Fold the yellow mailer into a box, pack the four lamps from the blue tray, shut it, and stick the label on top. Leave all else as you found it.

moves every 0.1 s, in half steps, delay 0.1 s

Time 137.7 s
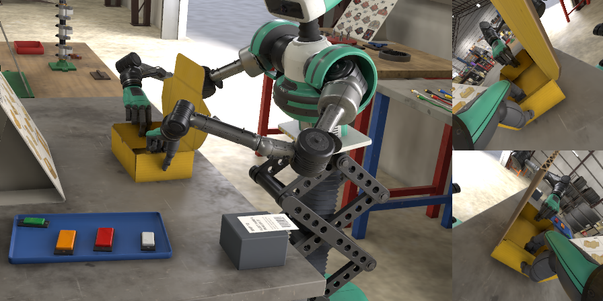C520 R448661717505599487538486409015t515534623i523563625m506564625r490541561l479540555e487641801 L471665662491599513537515408003t514463624i519445625m505445625r489456556l478458551e562635624

R496500498t500504499i500498499m500498499
R496496498t500499500i500501500m500501500
R498496497t500498500i499502500m500502500
R498496497t500498500i499502500
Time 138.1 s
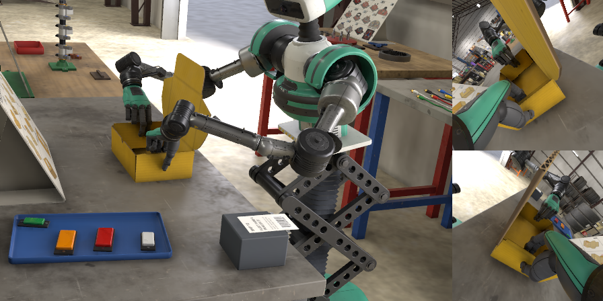C520 R448660717505599487538486409018t515533623i524565625m506566626r490541561l479540555e487641801 L471665661491599513537515408003t514463624i519445625m505445625r489456555l478458551e562635624

Rt500498500i500502500m499502500
R496500498t500494500i500505499m499505499r500500501l500500501
Rt500496501i500502500m500502499r500500502l500500502
hold
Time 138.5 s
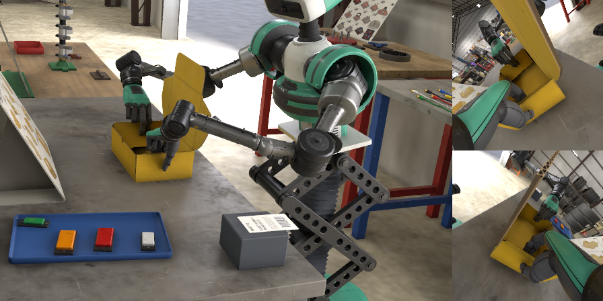C520 R448660717505599487538486409027t515528623i523570625m505571625r491541561l479540555e487640801 L471665661491599513537515408003t514463624i519445625m505445625r489456555l478458551e562635624

hold
Ri500498500
Rm500498500
Ri500497500
Ri500497499
R498502497499500498500i501499500m500499500r500499504l500499503
R497504499490500495500t501505499i500496499m500497499r500499503l500499502
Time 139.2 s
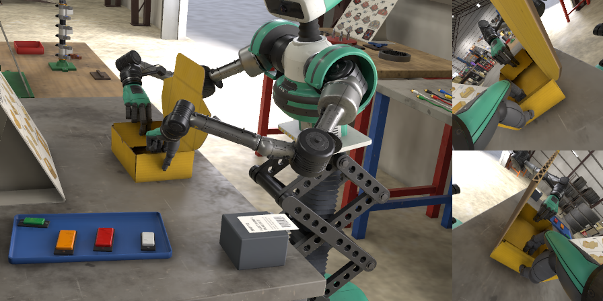C520 R448660717505599487538486409028t515527624i523570625m506570625r490541563l479540557e487641801 L471665661491599513537515408003t514463624i519445625m505445625r489456556l478458551e562635624

R496504500480500491500t501506499m500496499r500500501l500499501
R496506500476500491500r499500498l500500498
R496506500475500489500i500496499
R495506499474500488500t500505499i500495499m500497499r500500498
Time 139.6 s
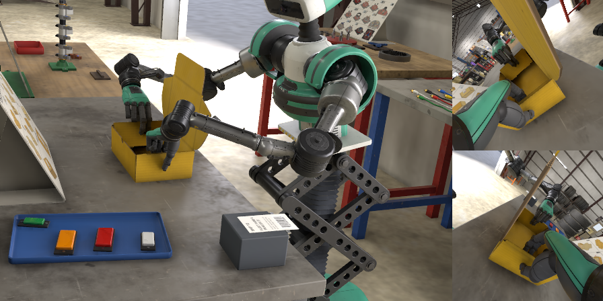C520 R448660717511596472537470412023t515530623i524568625m506569625r490540564l478539558e490645803 L471665661491599513537515408003t514463624i519445625m505445625r489456555l478458551e562635624

R496506498477500488500t500506499m500496499r500501498l501501498
R500514496486500492500t501508498r500501498
R500522493t501509498i499495499m500496499r500501498l500501498
R499528491t501509498i499495499m500496499r500501498l500500498
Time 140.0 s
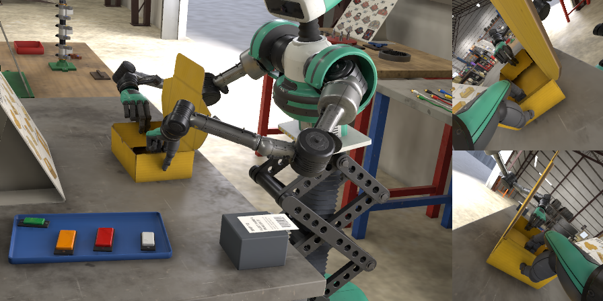C520 R448661717517590459535456417019t515532623i524566625m506567625r490541562l479540556e492648803 L471665662491599512537515408003t514463624i519445625m505445625r489456556l478458551e562635624

R501530490t501509498i499495499m500496499r500501497l500500498
R501524490t501509498i499495499m500496499l500501498
R501524490t501508498r500501497l500501498
Rt501506498i500496499m500497499l500501498
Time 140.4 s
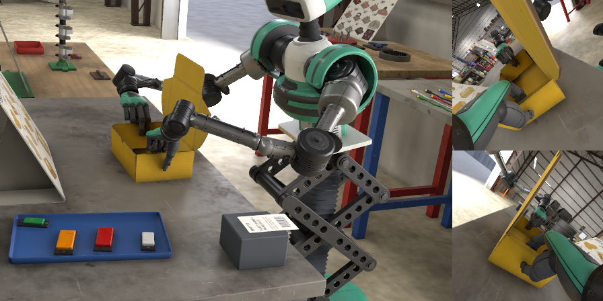C520 R448662717516590459535456417016t515534623i523565625m506565624r490543559l478541553e493648803 L471665662491599512537515408003t514463624i519445625m505445625r489456556l478458551e561635624

Rt501505499i500497499m500498499
Rt501504500r500500498
Rl500500499
Rt500504499i500498500m500499500
R502528485t500502499i500499500r500499500
R505534481t500501499i500501500m500501500r500500501l500500501
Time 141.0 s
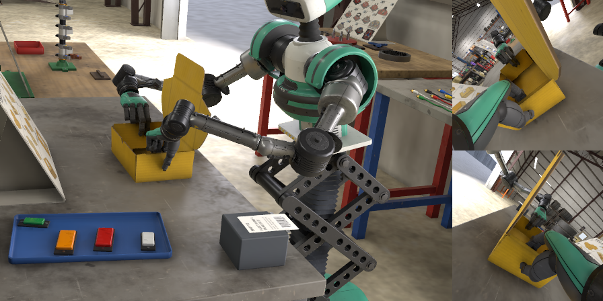C520 R448662717516590459535456418018t515532623i524565625m506565624r490544557l478542551e493648803 L471665662491599512537515408003t514463624i519445625m505445625r489456556l478458551e561635624

R507540477t500500499i500502500m500502500
R508544474t500500499i500502500m500503500
R510546471t500501500i500502500m500503500
R510546471t500496500i500506500m500506500r500499503l501500501
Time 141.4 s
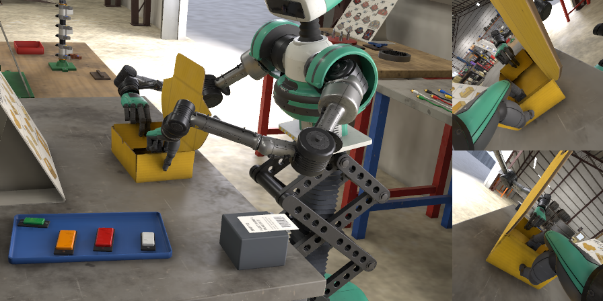C520 R448662715514589457535455418027t515526623i524568625m506569624r490544556l478542552e493649802 L471665661492599512537514408003t514463624i519445624m505445625r489456555l478458551e562635624

R511546475t499492501i500511500m500509501r500497505l500500503
R508546479t500492501i500511500r500496508l501498505
Rt500493501r500498510l500499503
Ri500500501r500498511l501498504
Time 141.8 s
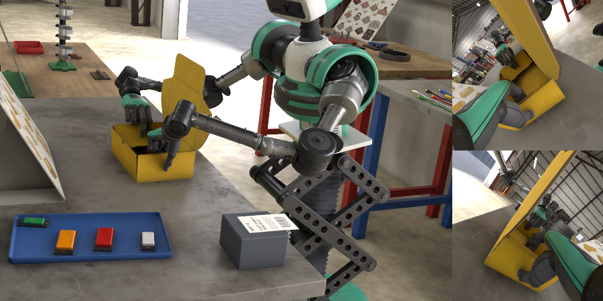C520 R449663714513589457535455418048t515515624i524580625m506577625r490541556l478540556e493649802 L471665661491599512537515408003t515463624i519445624m505446625r489456555l478458551e562635624

R506546487507496491500r500499512
Rt500501500i500497500r499499512l501499503
Rt500506500i500499500m500499500r500499510
Rt500503500r500500510
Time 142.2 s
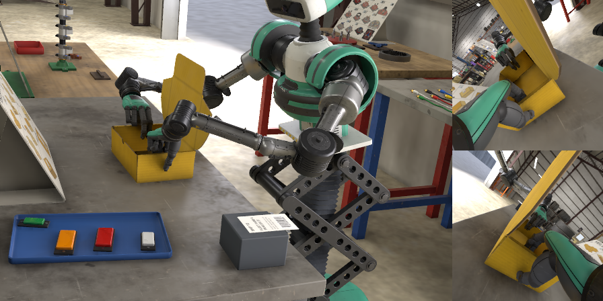C520 R449663714513589457535455418048t515515624i524577625m506578625r490541560l478539559e493649802 L471665661491599512537515408003t515463624i519445624m505446625r489456555l478458551e562635624

Rr500500510
R503536489508498493500t500501500i500496500m500497500r500500508
R501524490513498495500t500505500i500497500m500498500r500500506
R500512493520496498500t501509499i500496499m500497499r500500504l500500499
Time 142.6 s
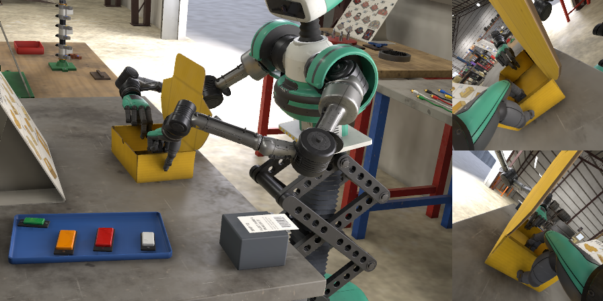C520 R449663714513590459535458417043t515516625i524575626m506575625r490541561l478539559e493649802 L471665661491599512537515408003t515463624i519445624m505446625r489456555l478458551e562635624

R500498496523496500500t501510498i499496499m500496499r500500503l500501498
R500490496522498501500t500507499r500500501
R496492498518498503500i500497500l501501498
R496498500516500504500t500505500m500498500l501500499
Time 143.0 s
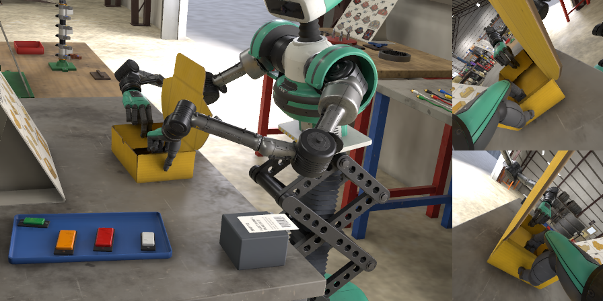C520 R449661715511596473537471412034t515523624i523571625m506572624r490540562l478540557e490645801 L471665661491599512537515408003t515463624i519445624m505445625r489457555l478458551e562635624

R495504503516500504500i500498500m500498500
R494506501515500505500t501505499i500497500m500497500
R492506502515500505500t501506499i500496500m500496500
R493504504515500505500t500506499i500495500m500495500
